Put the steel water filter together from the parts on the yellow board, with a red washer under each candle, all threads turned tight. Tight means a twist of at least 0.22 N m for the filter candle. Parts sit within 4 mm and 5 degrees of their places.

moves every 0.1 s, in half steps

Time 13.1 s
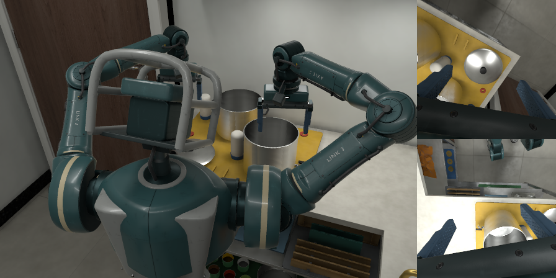C535 R544652473500600500401500513110e585604410 L471660533500600500401500513110e412617488

hold
B501501497
B502504489
B505509478
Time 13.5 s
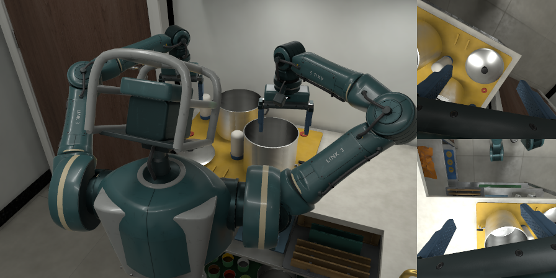C535 R545652472500600500401500515110e585604409 L473660533500600500401500515110e412617490

B508514468
B511518458
B513521448
B515524440
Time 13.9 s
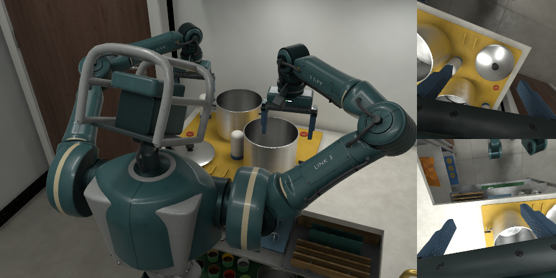C535 R546652467500600500404500528110e578604400 L483660538500600500404500529110e417617501

B517527433
B518530428
B519531424
B520531421
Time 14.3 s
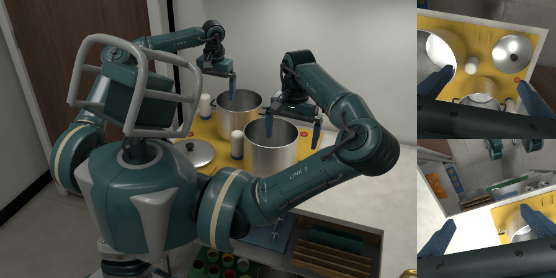C535 R548652459500600500413500549110e565604387 L501660542500600500413500549110e428617520

B521532420
B521532421
B520531423
B519530426
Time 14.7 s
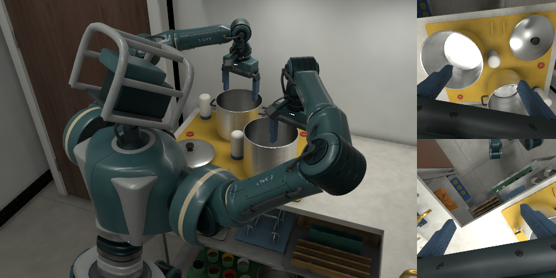C535 R547652451500600500425500566110e547604376 L520660542500600500425500566110e446617538

B518528431
B516525437
B513522445
B511518454
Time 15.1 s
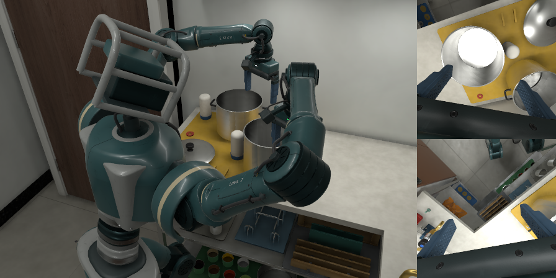C535 R546652443500600500440500580110e531604371 L537660538500600500440500580110e463617548

B509515463
B507511473
B504507484
hold
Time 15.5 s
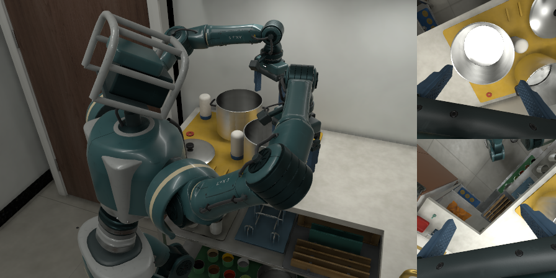C535 R545652441500600500446500584110e524604369 L543660536500600500446500584110e471617552

hold
L482506514500498500500 B500500500
L462514530500494500494
L444522548500488500500
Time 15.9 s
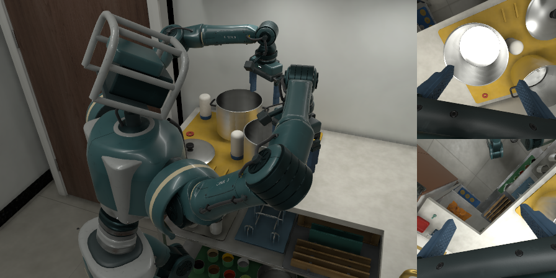C535 R545652441500600500446500584110e524604369 L539662539500600500444500583106e467617556

L430526557500484500493
L422530563502480499500
L420530566502478499494e415510553
L420530566500476500500e414510544
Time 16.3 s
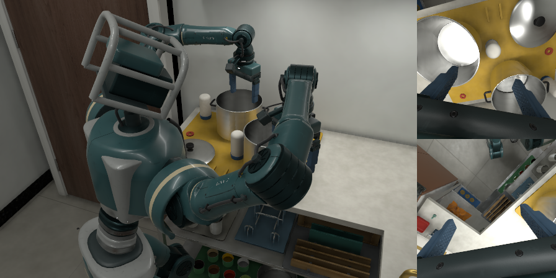C535 R545652441500600500446500584110e524604369 L523668552501600501433500574092e450619569

L420530566500474500493e413516541
L420532566500472500500e415522535
L420530566502472499493
L420530564502472499500
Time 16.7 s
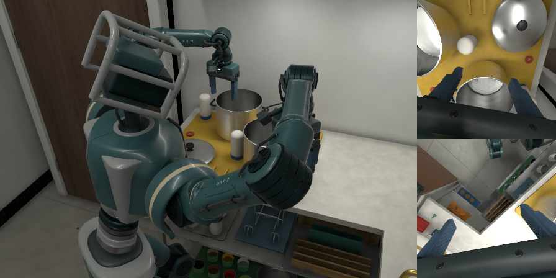C535 R545652441500600500446500584110e524603369 L504675568502600502418500557078e432624577

L420530564500470500493
L422532565500470500500
L420534566503470501494
L423542562503470501500e428538502
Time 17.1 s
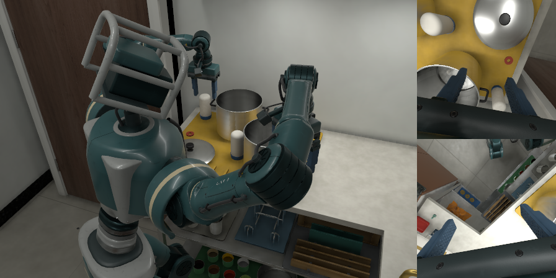C535 R545652441500600500446500584110e524604369 L487683582501600503407500537065e414633580

L426552559503470501494
L437564553502472499500
L445576545502474499494
L454588537501476502500
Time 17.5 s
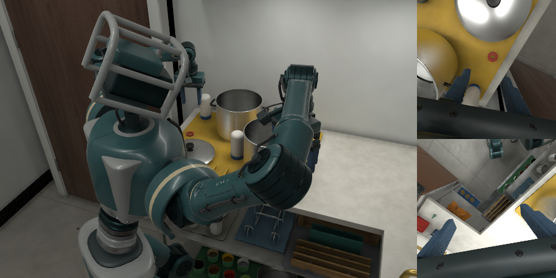C535 R545652441500600500446500584110e524604369 L474698592501600504402501517053e400643580

L466594528503478501496
L477598518502480499500
L487596510502482499500e494532502
L493580505500488500500
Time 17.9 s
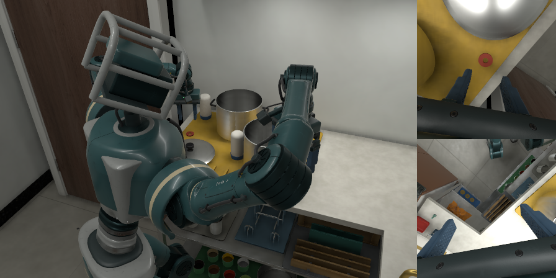C535 R545652441500600500446500584110e524604369 L469716596500600505400500504049e397650580

L498558501500492500500
L502530499
L500510500
hold
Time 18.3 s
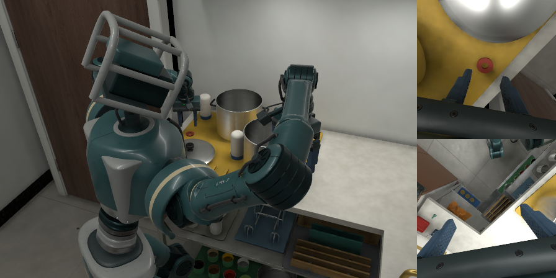C535 R545652441500600500446500584110e524604369 L469724596500600505400500501049e398652580

hold
L504516499500500500497
L507534497500500500495
L506542498
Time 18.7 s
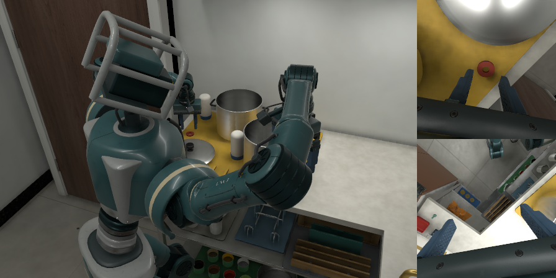C535 R545652441500600500446500584110e524604369 L470728596500600505400500501044e399652581

L504540499
L502532499
L500524500
L500512500
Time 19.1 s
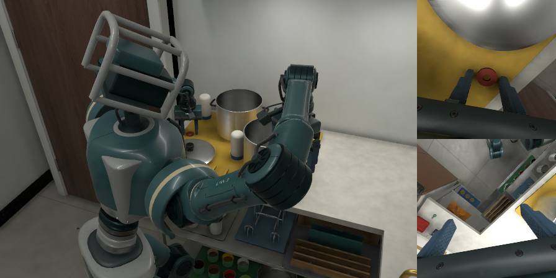C535 R545652441500600500446500584110e524604369 L470735596500600505400500501043e401653581

L500504500
hold
L500502500500500500481
hold
hold
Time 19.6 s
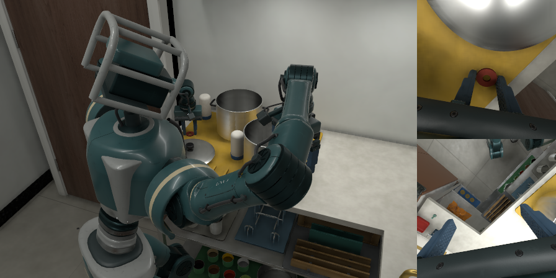C535 R545652441500600500446500584110e524604369 L470735596500600505400500501033e401653581

hold
hold
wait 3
L500478500
L500452500
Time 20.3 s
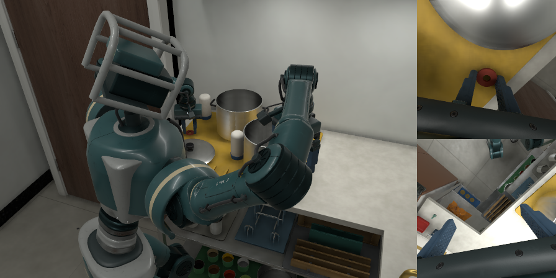C535 R545652441500600500446500584110e524604369 L470733596500600505400500501032e401653581

L500424500500494500500
L500404500500488500500
L503394501502474499500
L507394502503458501500
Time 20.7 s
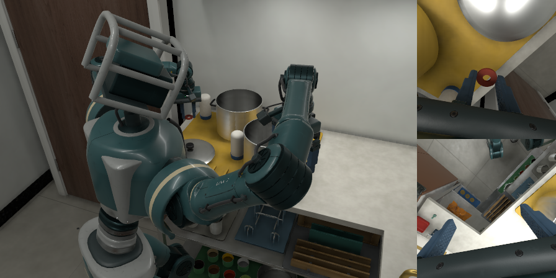C535 R545652441500600500446500584110e524604369 L471711596500600506401501486032e397651580

L526400505501446502500
L547410511501440502500e556454510
L572432515503436503500
L591452518503434503500
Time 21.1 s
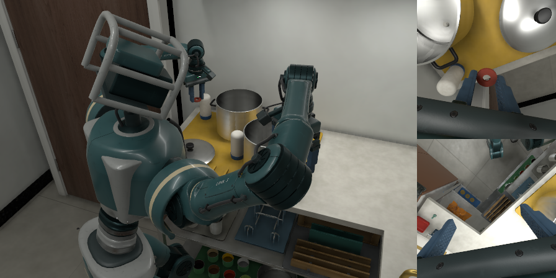C535 R545652441500600500446500584110e524604369 L480695598496600506414500450032e408643582

L600468519503436501500
L600474519503440501500
L600478519503444501500
L597484518503452501500
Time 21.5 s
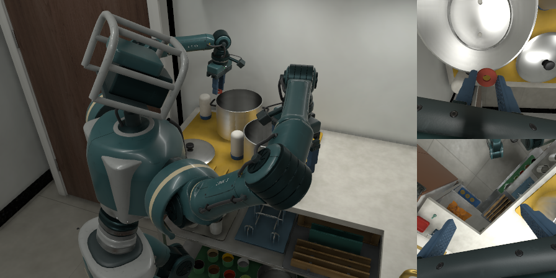C535 R545652441500600500446500584110e524604369 L504688602491599504449499414032e434636581

L570504513502466499500
L540524508502480499500
L516524507502490499500
hold
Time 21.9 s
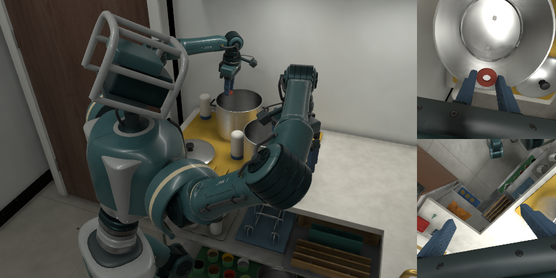C535 R545652441500600500446500584110e524604369 L512691604490599504461500408032e446637578

hold
hold
L500522500e498502501
L502548499e499512503
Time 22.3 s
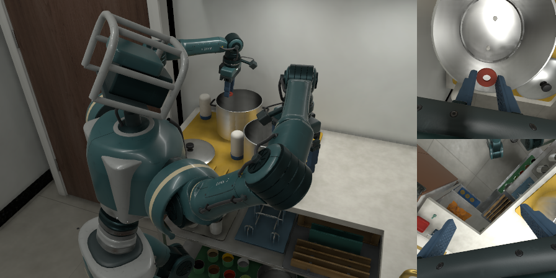C535 R545652441500600500446500584110e524604369 L512693604490599504461500408032e446637578

L502576499e502528506
L504594499e502540506
L504604499499498498500e509542505
L502600499
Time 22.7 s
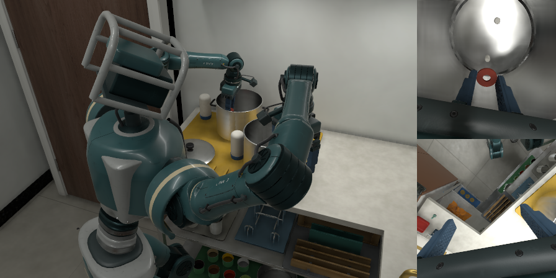C535 R545652441500600500446500584110e524604369 L512712603490599504461500408032e447645579

L499580498
L499560498
L500530500
hold
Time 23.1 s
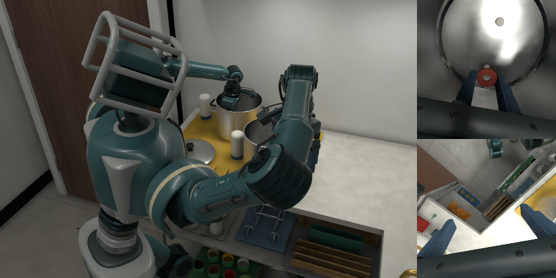C535 R545652441500600500446500584110e524604369 L512725603491600504462500408032e449651579

hold
hold
L503508501
L504516500
L502520499
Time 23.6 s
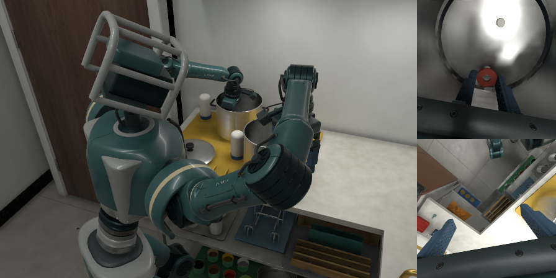C535 R545652441500600500446500584110e524604369 L513727603491600504462500408032e449652579

L500520500
L500520500
L502518499
L502516499
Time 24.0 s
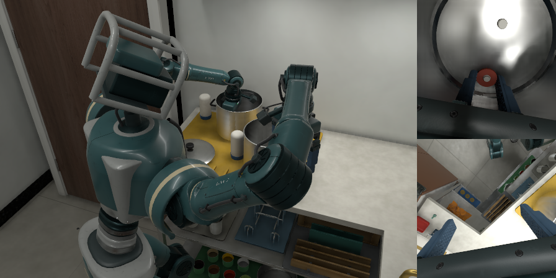C535 R545652441500600500446500584110e524604369 L513731603491600504462500408032e450654579

L500516500
L500512500
hold
hold
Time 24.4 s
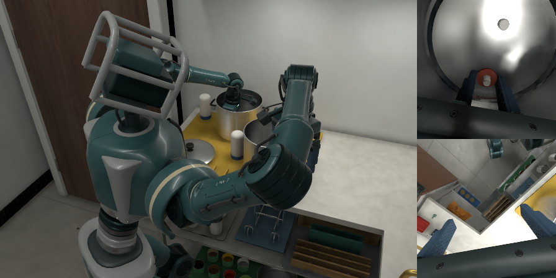C535 R545652441500600500446500584110e524604369 L513733603491600504462500408032e451655579

hold
L500498500500500500510
hold
L500500500
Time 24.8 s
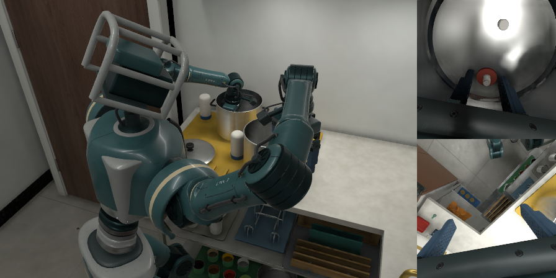C535 R545652441500600500446500584110e524604369 L513733603491600504462500408042e451655579

hold
L500488500
L500462500
L500432500
L500410500
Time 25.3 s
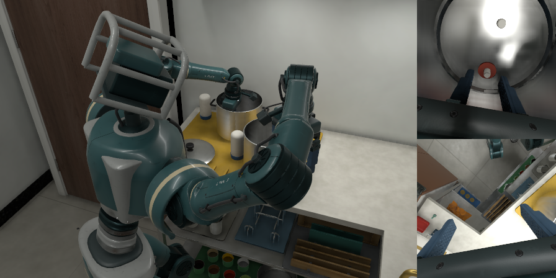C535 R545652441500600500446500584110e524604369 L513725603491600504462500408042e449651579

L500396500
L500390500
L500390500e494446491
L500392500e500450489
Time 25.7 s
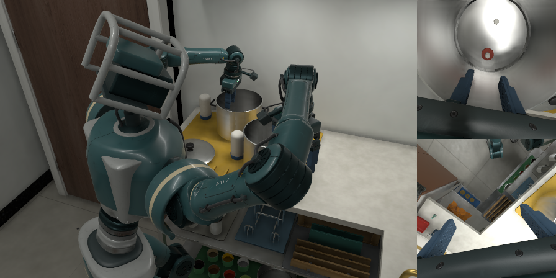C535 R545652441500600500446500584110e524604369 L513705603491600504462500408042e447641579

L500404500
L500424500
L500450500
hold
